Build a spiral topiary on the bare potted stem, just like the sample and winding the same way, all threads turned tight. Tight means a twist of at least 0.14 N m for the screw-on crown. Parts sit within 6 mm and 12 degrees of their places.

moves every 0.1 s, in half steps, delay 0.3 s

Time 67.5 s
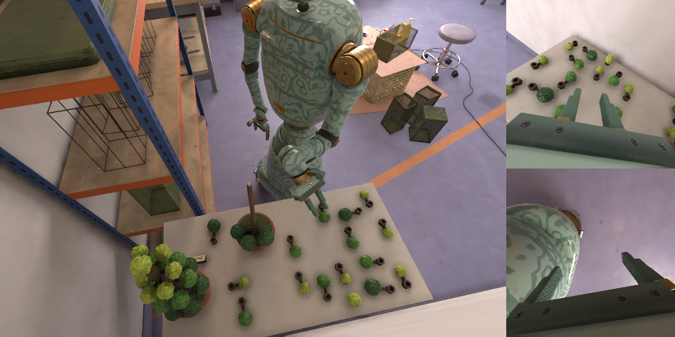C556 R501829539500600500436500577110e491703549 L550711342546565439420500440035e570707423

L518502503498484501500
L536506506498470501500
L545510510498464501500
L546510511500462500500
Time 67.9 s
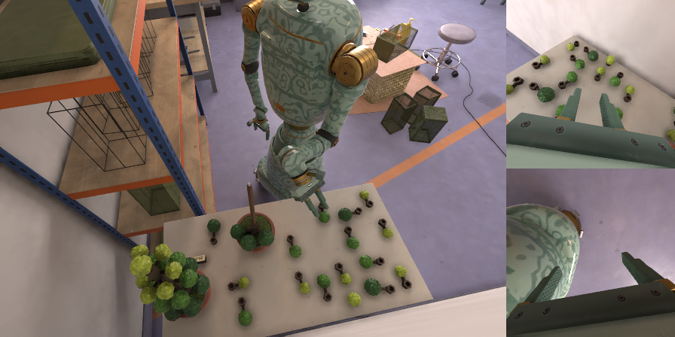C556 R501829539500600500436500577110e491703549 L552711342549564441423500436035e568707424

L543512511500462500500
L543512511498462501500
L543512511498462501500
L542514512501462502500
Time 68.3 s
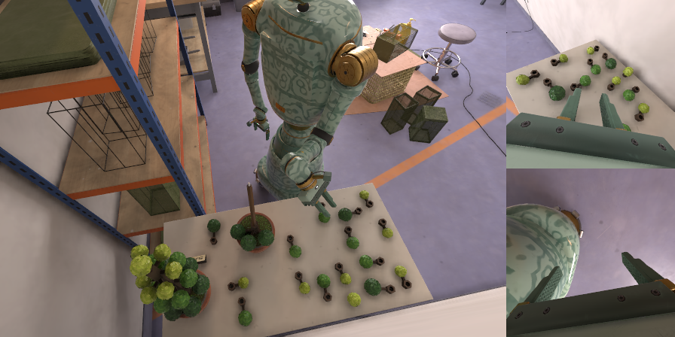C556 R501829539500600500436500577110e491703549 L561713344561565455441499419035e564707425

L539516512501462502500
L539518512500462503500
L539518512500462500500
L537516513500464500500
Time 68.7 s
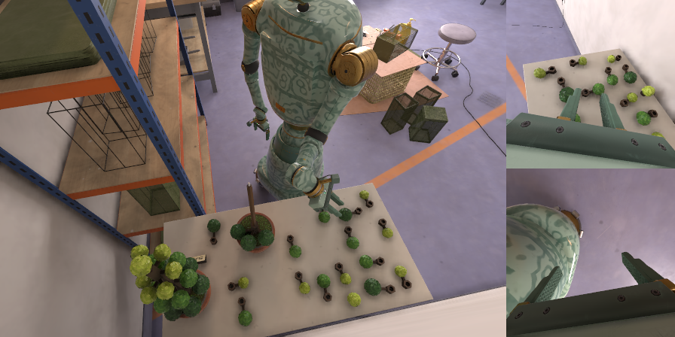C556 R501829539500600500436500577110e491703549 L570716346571566474466499406035e558705424

L536518512501464502500
L534520513501462502500
L534522513500462500500
L533522514500462500500
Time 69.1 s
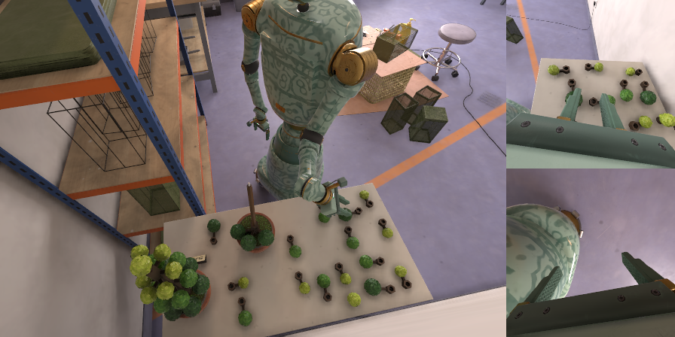C556 R501829539500600500436500577110e491703549 L579721348575567497497499400035e551702419

L533522514498462501500
L530522514500464503500
L527524514501464502500
L526526515500462500500
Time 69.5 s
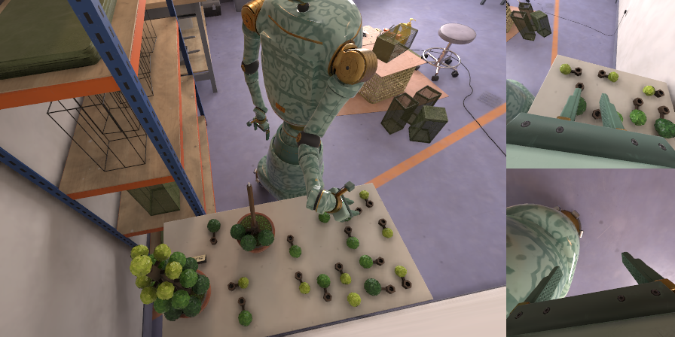C556 R501829539500600500436500577110e491703549 L586726351572567519526499404035e548699413

L523528515500462500500
L523528515500464500500
L520530515500464500500
L516530516498466501500
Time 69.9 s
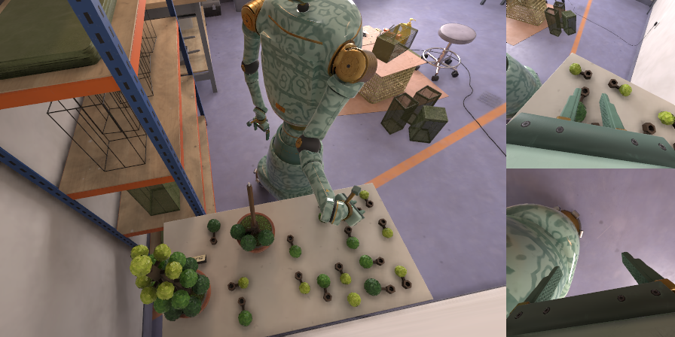C556 R501829539500600500436500577110e491703549 L592732354563567539552500415035e546696405

L506518510498480501500
hold
hold
L500498500500500500500
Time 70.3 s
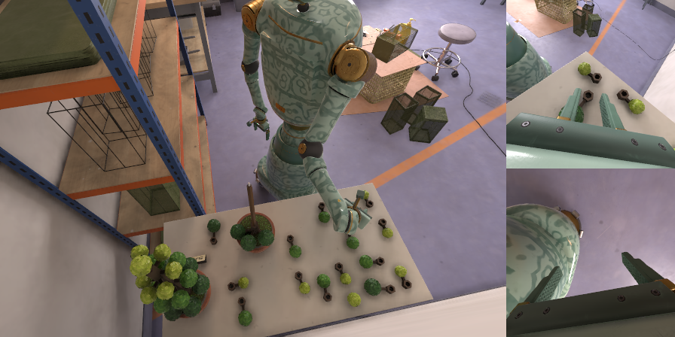C556 R501829539500600500436500577110e491703549 L596738357552568552570500429035e547694398

L504504502
L515522511e519514510
L524540519500498500500e528522518
L525550521e530520517
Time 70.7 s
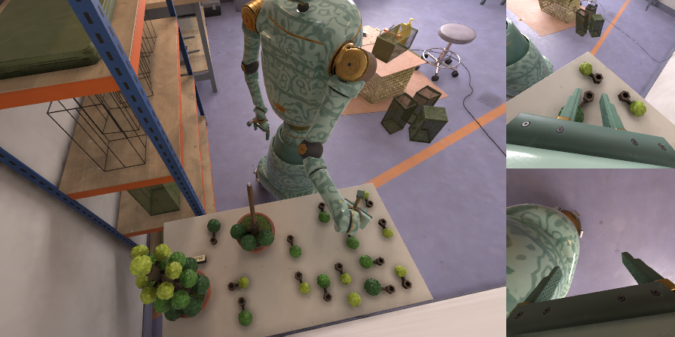C556 R501829539500600500436500577110e491703549 L596738357552568552571500429035e547694398

L519550516
L512540511498500501500
L507530505
hold
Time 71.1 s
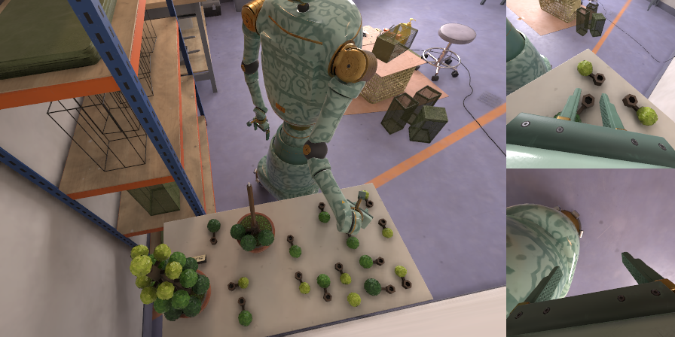C556 R501829539500600500436500577110e491703549 L600748361552567553571500430035e554698401

L500504500
hold
hold
L500498500500500500483
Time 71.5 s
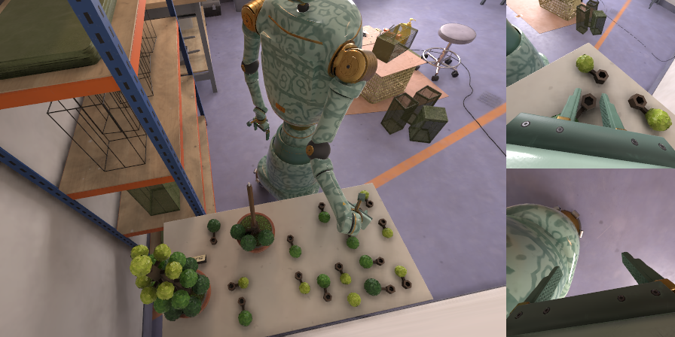C556 R501829539500600500436500577110e491703549 L601752362551568552571500430035e555699401

hold
L500500500
hold
L500494500
L500470500500500500492
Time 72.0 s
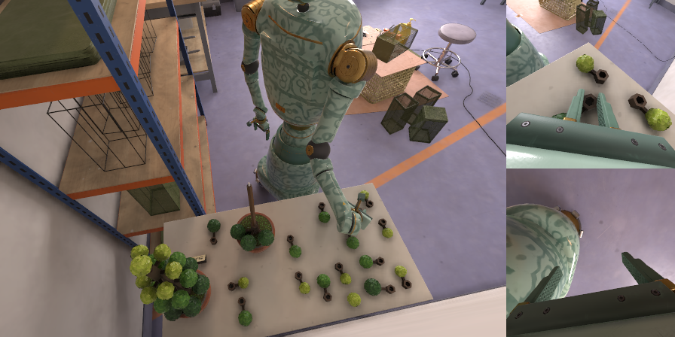C556 R501829539500600500436500577110e491703549 L601752362551568552571500430024e555699401

L503442497499502498500
L523428481494510492500
L547428463488520486500
L554428452484528484500
L544428447481530484500
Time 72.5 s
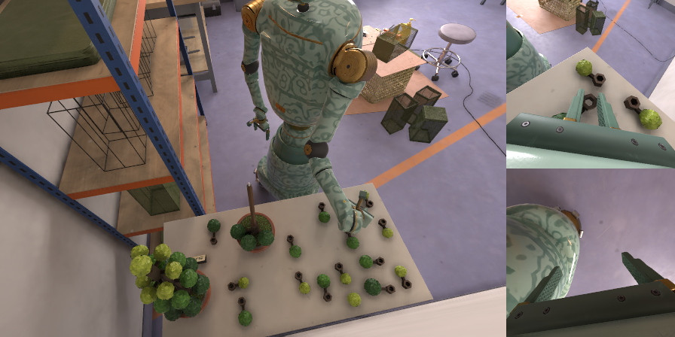C556 R501829539500600500436500577110e491703549 L602744361553568550570498429024e553698402

L529430447483532486500
L519432448484532487500
L513432447484532490500
L506434448484534490500
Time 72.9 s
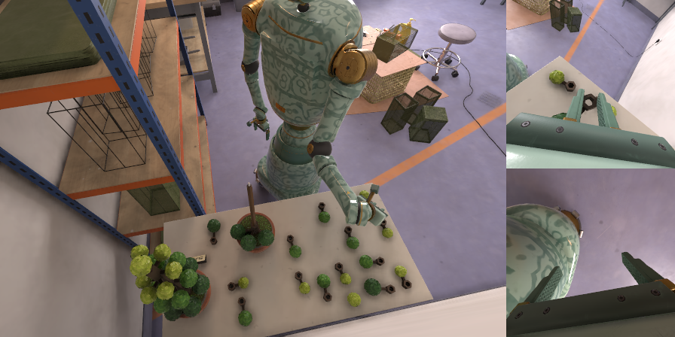C556 R501829539500600500436500577110e491703549 L611728350568567530554482417024e560701404

L494436450484534490500e538508505
L486438449485534492500
L480440451485534494500
L474442454486534496500
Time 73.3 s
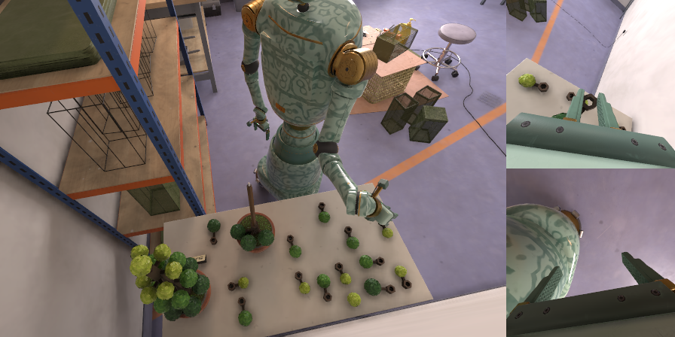C556 R501829539500600500436500577110e491703549 L613714339578563503530468410024e567703405

L467444455488536495500
L464446457488536495500
L458446459487536497500
L454448461487536497500
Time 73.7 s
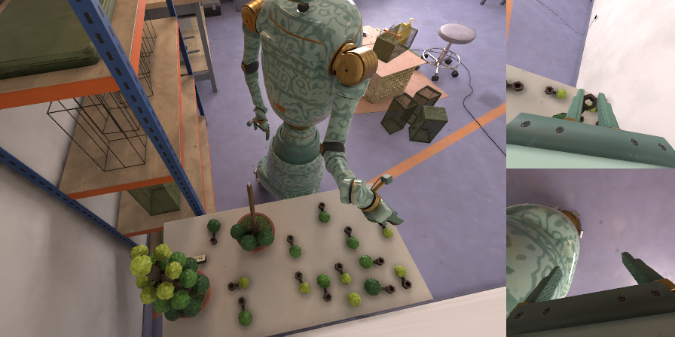C556 R501829539500600500436500577110e491703549 L608701329578559477505458409024e572703404

L451450463489536496500
L448450466489536496500
L442450468490536498500e521494485
L438452473490538498500
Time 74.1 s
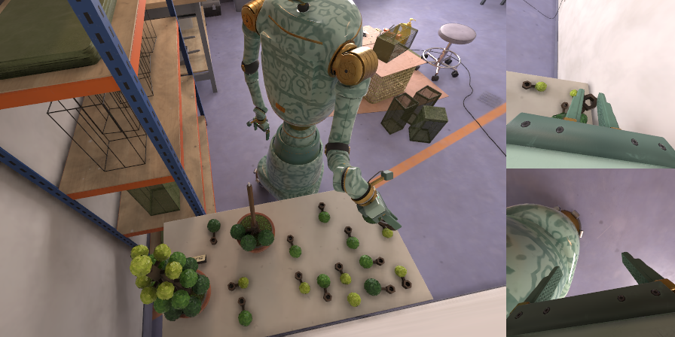C556 R501829539500600500436500577110e491703549 L598689320569553452480450416024e576703402

L435454476490538498500
L432454479492538496500
L432454481492536496500
L436458486493534498500
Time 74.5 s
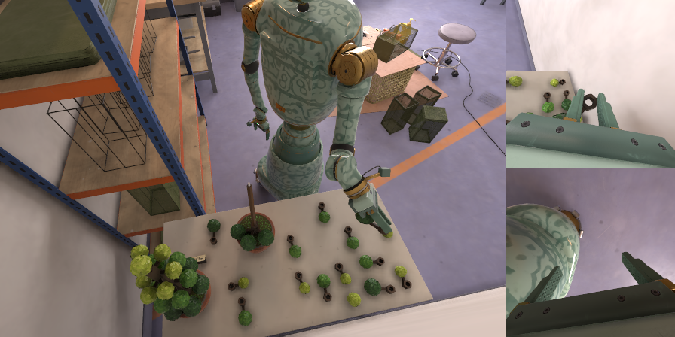C556 R501829539500600500436500577110e491703548 L585679314554547431457445429024e580702399

L460474492494522500500
hold
hold
hold
